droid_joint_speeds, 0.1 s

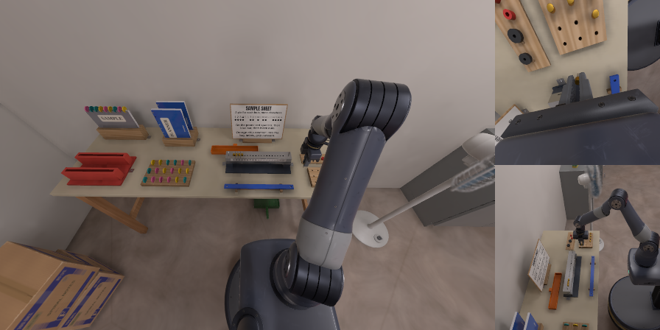R joints 16 43 84 0 53 -105, 517 -131 99, 0 -1 -100, -100 1 0, 10. Torso joints 505. Base. Head 0 52. Camera 16 153 723, 62 0 -79, 0 -100 0

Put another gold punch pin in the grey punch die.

[-0.48, -0.02, -0.10, 0.00, 0.12, 0.48, 1.00, 0.000, 0.000, 0.000, 0.00, 0.00, 0.00]
